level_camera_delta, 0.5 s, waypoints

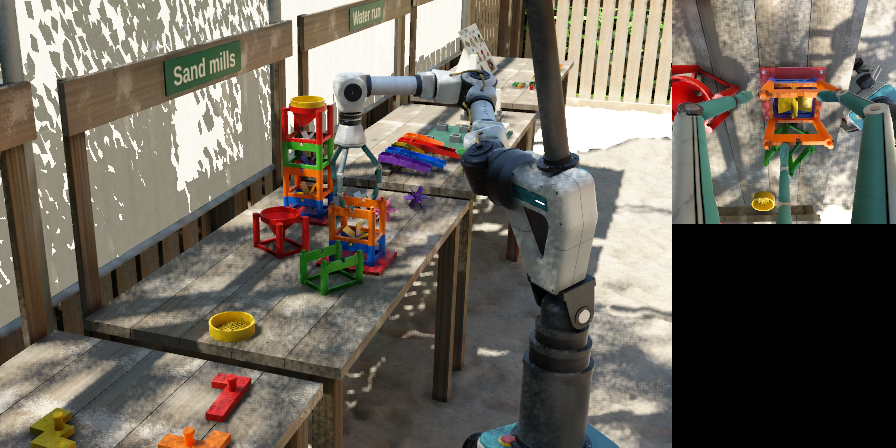R 40 727 2214, 1 100 -1, 62 -2 -78, 108, tips 0 -60 200, 53 31 198, -52 31 198. Base. Camera 903, 0 34 94, 100 0 0

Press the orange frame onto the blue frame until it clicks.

R501494501502500501499t500501500i500498503m499500503 B500500500
